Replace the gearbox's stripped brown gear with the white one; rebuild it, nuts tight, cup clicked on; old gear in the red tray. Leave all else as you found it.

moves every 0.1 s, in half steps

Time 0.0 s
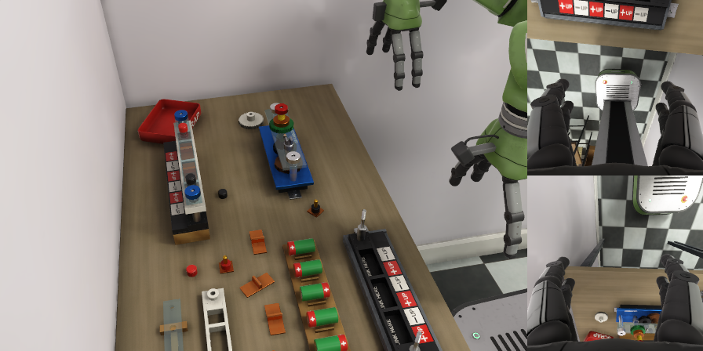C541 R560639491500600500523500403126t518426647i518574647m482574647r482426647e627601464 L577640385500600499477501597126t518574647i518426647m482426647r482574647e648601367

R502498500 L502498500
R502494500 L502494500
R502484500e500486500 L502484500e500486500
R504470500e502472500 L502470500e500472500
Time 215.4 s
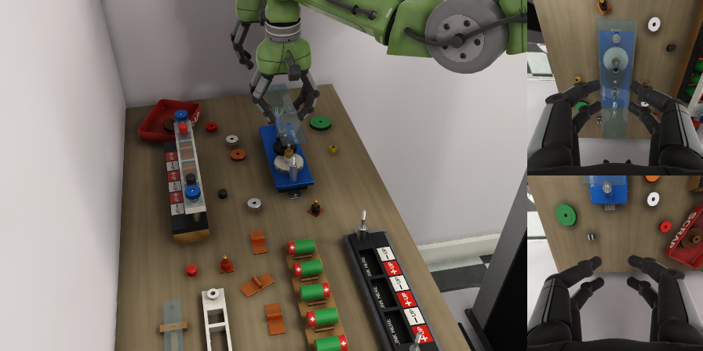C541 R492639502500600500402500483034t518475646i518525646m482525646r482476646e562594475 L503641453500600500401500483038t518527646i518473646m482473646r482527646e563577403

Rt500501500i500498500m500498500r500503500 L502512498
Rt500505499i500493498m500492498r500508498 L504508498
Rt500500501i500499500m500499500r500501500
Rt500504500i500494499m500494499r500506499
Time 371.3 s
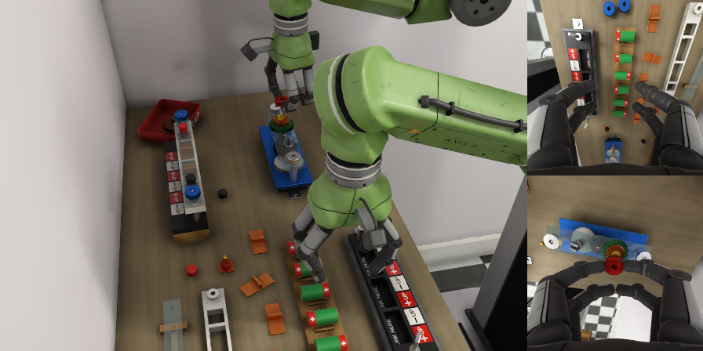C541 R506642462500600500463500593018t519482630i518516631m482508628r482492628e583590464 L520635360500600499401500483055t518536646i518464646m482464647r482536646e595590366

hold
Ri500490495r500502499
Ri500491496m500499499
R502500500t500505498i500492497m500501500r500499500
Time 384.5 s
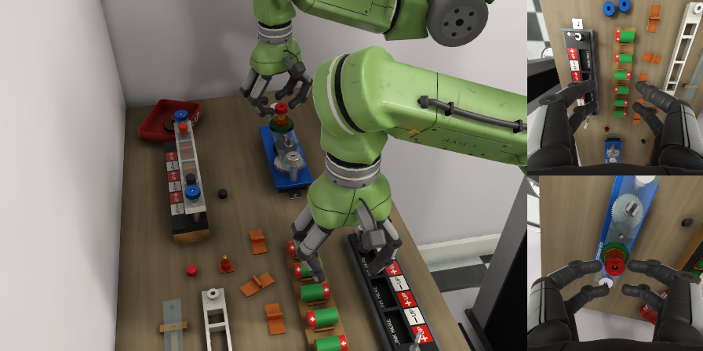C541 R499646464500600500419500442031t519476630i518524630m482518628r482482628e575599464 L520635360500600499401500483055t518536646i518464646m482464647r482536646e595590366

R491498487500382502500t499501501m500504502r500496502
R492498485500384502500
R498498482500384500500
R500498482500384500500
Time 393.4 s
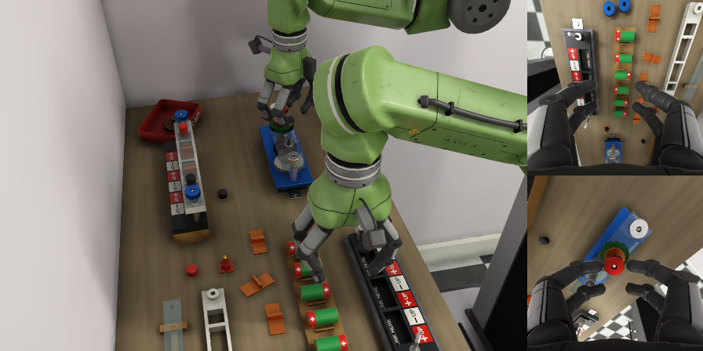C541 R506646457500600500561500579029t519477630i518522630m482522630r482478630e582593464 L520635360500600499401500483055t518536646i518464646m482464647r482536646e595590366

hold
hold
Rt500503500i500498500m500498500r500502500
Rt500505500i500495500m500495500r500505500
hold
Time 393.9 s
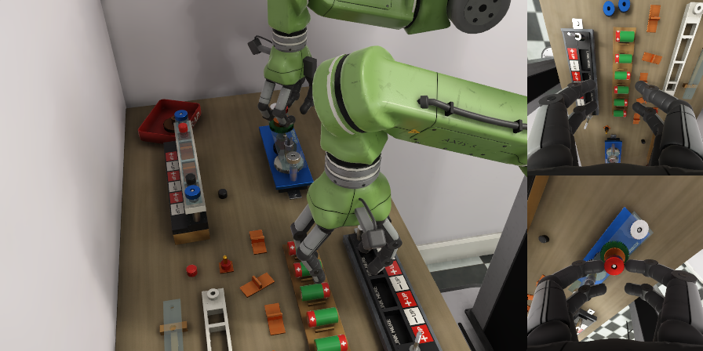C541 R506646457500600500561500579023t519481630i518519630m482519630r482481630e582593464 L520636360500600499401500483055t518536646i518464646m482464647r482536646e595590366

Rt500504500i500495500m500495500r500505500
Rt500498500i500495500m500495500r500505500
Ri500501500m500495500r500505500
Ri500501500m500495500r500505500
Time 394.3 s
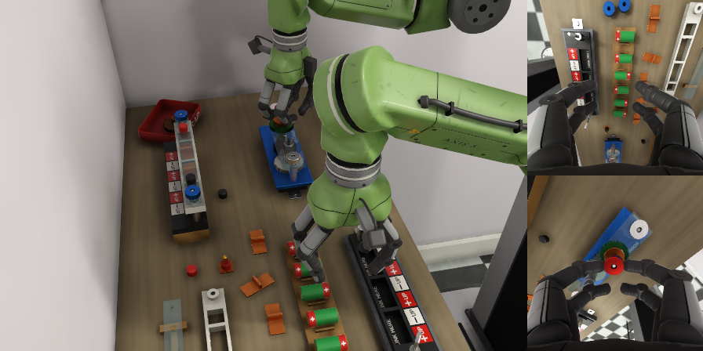C541 R506646457500600500561500579022t519479631i518518631m482514630r482486630e582593464 L520635360500600499401500483055t518536646i518464646m482464647r482536646e595590366

Rm500495500r500505500
Rm500495500r500505500
Rm500495500r500505500
Rm500495500r500505500
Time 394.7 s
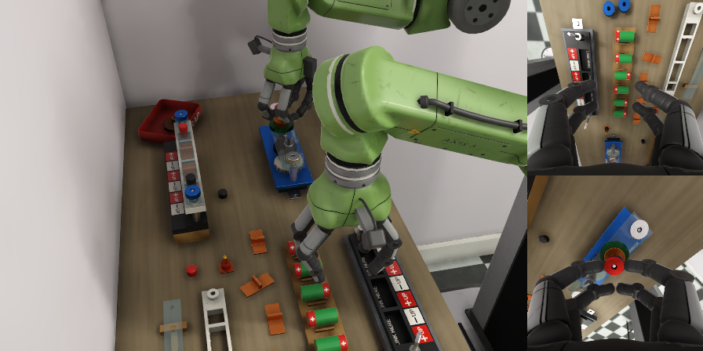C541 R506647457500600500561500579023t519479630i518519631m482508630r482492630e582593464 L520636360500600499401500483055t518536646i518464646m482464647r482536646e595590366

Rm500495500r500505500
Rt500508498i500491496m500493496r500507496
Rt500514494i500482491m500486490r500514490
Rt500518491i500477486m500480484r500520484
hold
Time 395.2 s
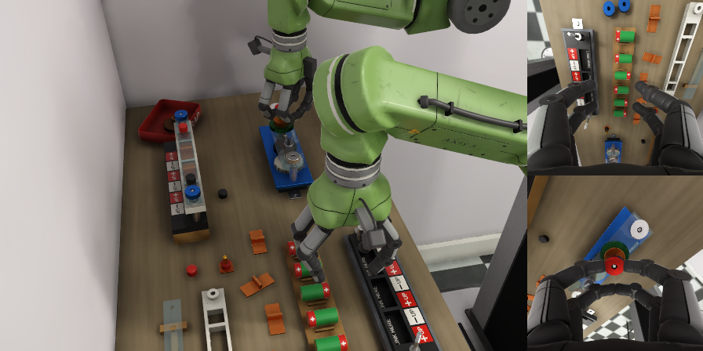C541 R506647457500600500561500579017t519483630i518516630m482506630r482494630e582593464 L520636360500600499401500483055t518536646i518464646m482464647r482536646e595590366

R500498500500506500500i500478487m500480485r500520485
R496498496500540500500
R491498493500578500500
R487498493500600500500
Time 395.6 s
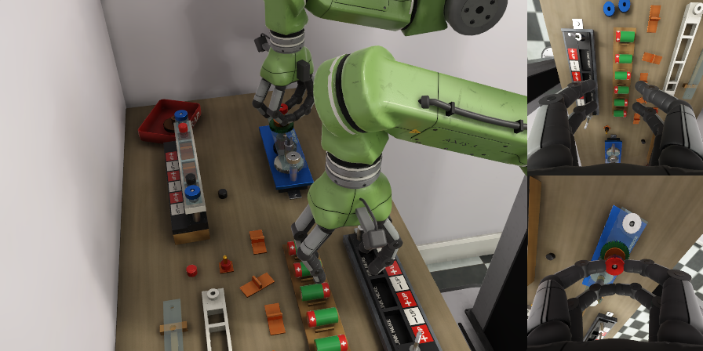C541 R505647456500600500585500553016t519484630i518516630m482506630r482494630e581594463 L520635360500600499401500483055t518536646i518464646m482464647r482536646e595590366

R485498495500606500500
R486498497500606502500
R486498501500606502500
R486498503500604500500
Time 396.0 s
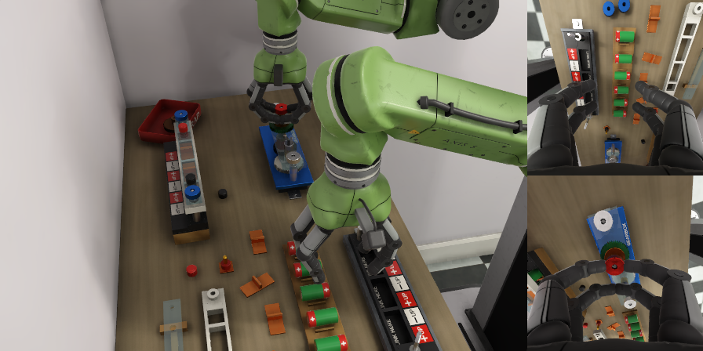C541 R501647455500600500598500481016t519484630i518516630m482506630r482494630e578595463 L520636359500600499401500483055t518536646i518464646m482464647r482536646e595590366

R487498507500604500500
R489498509500604500500
R489498513500602500500
R493498513500588500500
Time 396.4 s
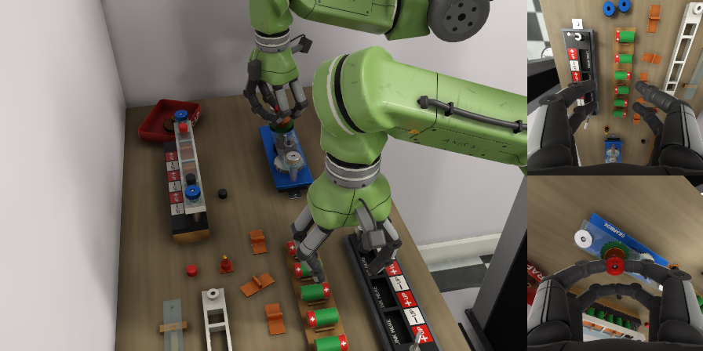C541 R498647457500600500561500421016t519484630i518517630m482506630r482494630e575596463 L520636360500600499401500483055t518536646i518464646m482464647r482536646e595590366

R497498510500574500500
R499498510500564500500
R499498510500560500500
R501498508500546500500
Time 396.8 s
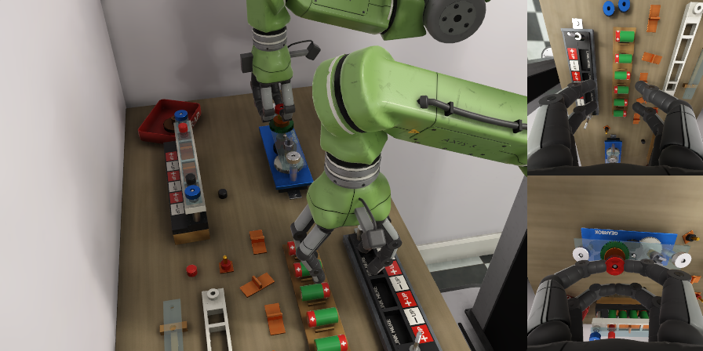C541 R497647459500600500521500402016t519484630i518517630m482506630r482494630e573597463 L520636360500600499401500483055t518536646i518464646m482464647r482536646e595590366

R503498506500530500500
R502498504500520500500
R502498504500520500500
R502498504500520500500
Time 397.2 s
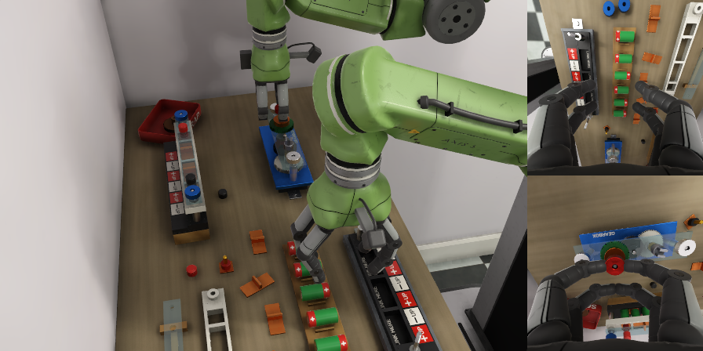C541 R497647460500600500505500400016t519484630i518517630m482506630r482494630e573597463 L520636360500600499401500483055t518536646i518464646m482464647r482536646e595590366

R502498504500522500500
R503498506500536500500
R505498508500552500500
R505498510500560500500
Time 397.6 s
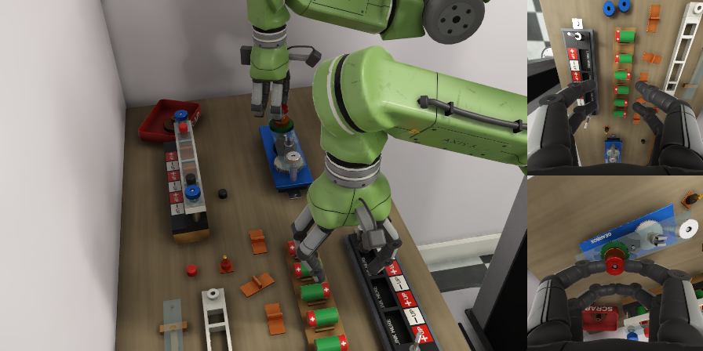C541 R497647461500600500476500403016t519484630i518517630m482506630r482494630e573598464 L520636360500600499401500483055t518536646i518464646m482464647r482536646e595590366

R505498510500558500500
R505498508500546500500
R504498504500532502500
R504498504500522502500
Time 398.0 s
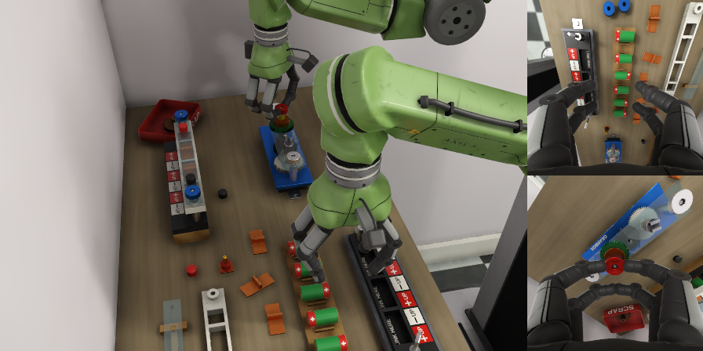C541 R498647462499600500449500414016t519484630i518516630m482506630r482494630e574598464 L520635360500600499401500483055t518536646i518464646m482464647r482536646e595590366

R504498502500520500500
R502498500500494500500
R500498498
R502498498500490500500
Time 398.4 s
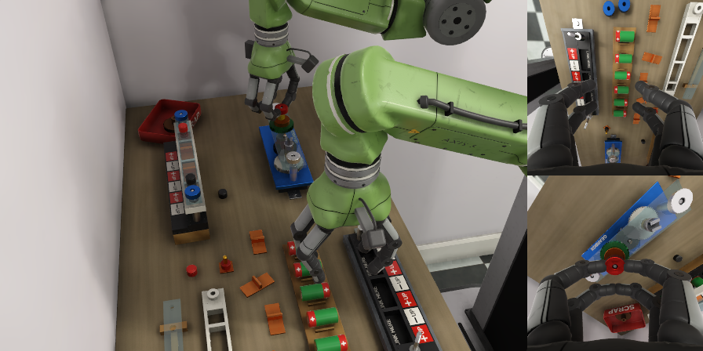C541 R498647462500600500450500414016t519484630i518517630m482506630r482494630e574598464 L520636360500600499401500483055t518536646i518464646m482464647r482536646e595590366

R502498500
hold
Rt500508496i500487494m500489493r500511493
Rt500500501i500499500m500499500r500501500
Rt500499500i500501500m500501500r500499500
Rt500499499i500501500m500502500r500498500
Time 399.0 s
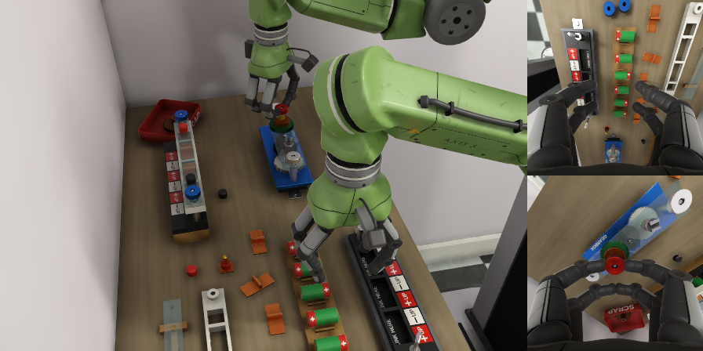C541 R498646462500600500450500414020t519482631i518518631m482507630r482493630e574598464 L520635360500600499401500483055t518536646i518464646m482464647r482536646e595590366

Rt500498499i500501500m500502500r500498500
Rt500498500i500502500m500503500r500497500
Rt500492501i500508499m500512500r500488500
Rt500489501i500513499m500518500r500482500
Rt499493500i500509499r500484500
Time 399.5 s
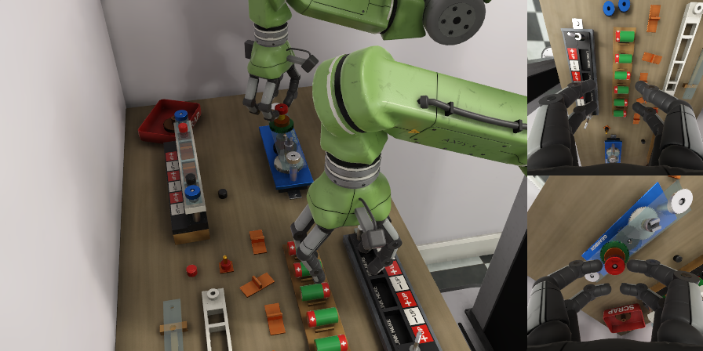C541 R498647462500600500450500413034t519475631i518525630m482517630r482483630e574598464 L520636360500600499401500483055t518536646i518464646m482464647r482536646e595590366

Rt499498499i500503500
R496494502i500498500
R485484510t500501500
R468466517
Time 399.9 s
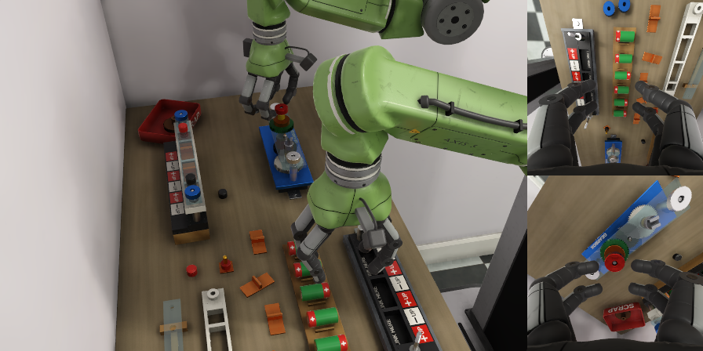C541 R497645463500600500450500413039t518472630i518528630m482526630r482474630e572598464 L520635360500600499401500483055t518536646i518464646m482464647r482536646e595590366

R450446527
R447442529
R458454524
R475474514
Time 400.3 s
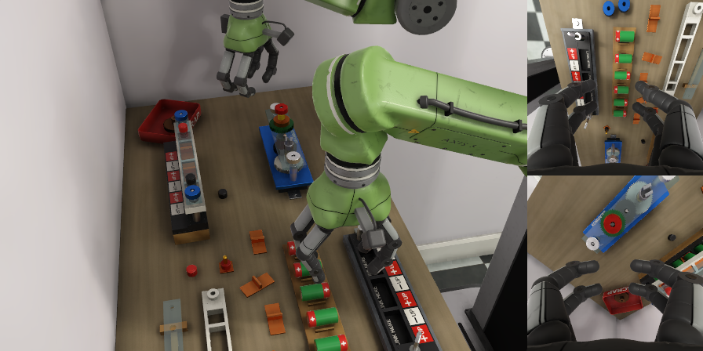C541 R487636468500600500450500413038t518473631i518527630m482526630r482473630e561593465 L520636360500600499401500483055t518536646i518464646m482464647r482536646e595590366

R491488507500500500500
hold
hold
hold
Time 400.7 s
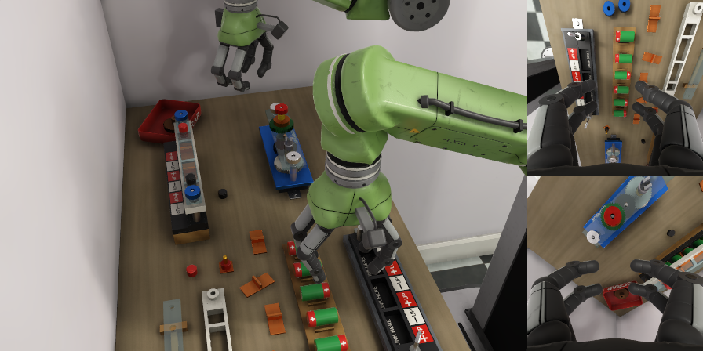C541 R485634469500600500450500413038t518473631i518527630m482526630r482473630e559592466 L520635360500600499401500483055t518536646i518464646m482464647r482536646e595590366

hold
hold
hold
hold
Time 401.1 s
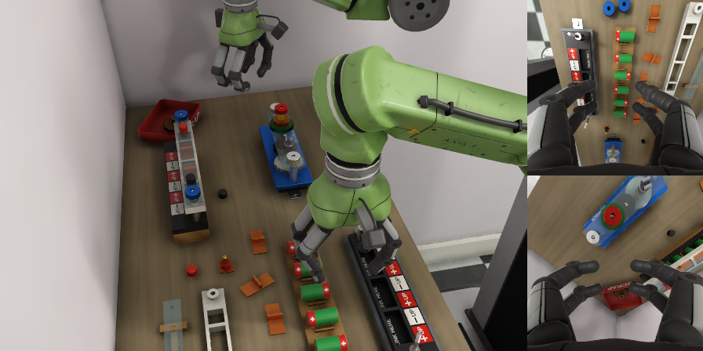C541 R485634469500600500450500413038t518473631i518527630m482526630r482473630e559592466 L520636360500600499401500483055t518536646i518464646m482464647r482536646e595590366

hold
hold
hold
hold
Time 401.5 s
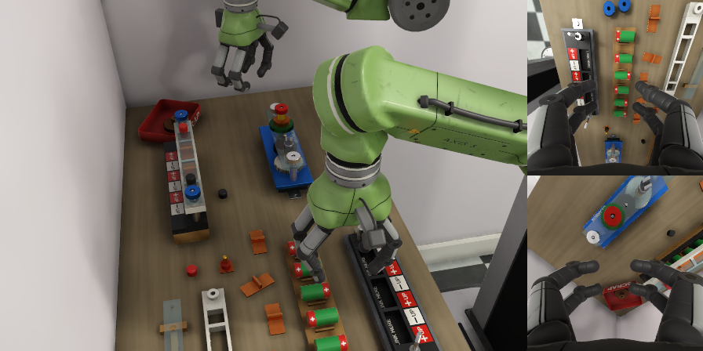C541 R485634469500600500450500413038t518473631i518527630m482526630r482473630e559592466 L520635360500600499401500483055t518536646i518464646m482464647r482536646e595590366

done
